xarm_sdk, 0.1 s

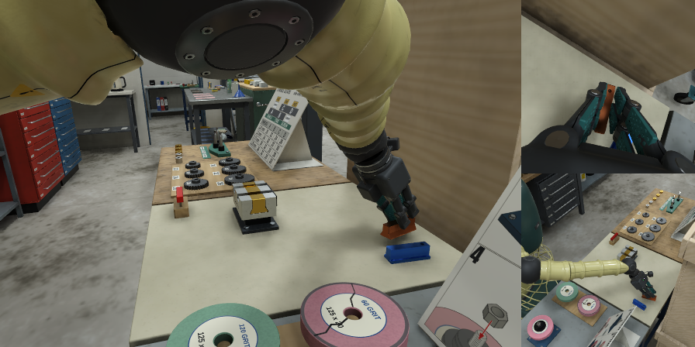R 988 -307 62, 58 -6 -81, -9 -100 1, 16. Camera 394 -668 357, 54 78 -30, 81 -58 -3
arm.set_servo_cartesian([988.2, -307.5, 61.6, 179.6, -35.9, -4.8])
arm.set_gripper_position(119)

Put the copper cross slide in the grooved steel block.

arm.set_servo_cartesian([984.7, -304.8, 107.9, 179.7, -35.8, -5.8])
arm.set_gripper_position(1)
